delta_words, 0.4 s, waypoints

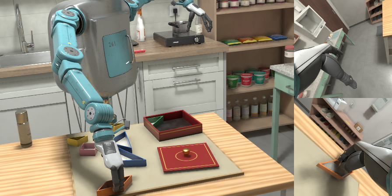R -127 603 1027, 0 100 0, 29 0 -96, 0, tips 15 40 124, 24 52 126, 7 53 125. L 251 318 2080, 0 100 0, -88 0 48, 96, tips 15 12 123, 21 -106 124, 4 -106 125. Base. Camera 641, -2 31 95, 100 6 0

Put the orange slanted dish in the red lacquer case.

R right 3 up 9 away 4t502516494i498492497m499492496 B500500500
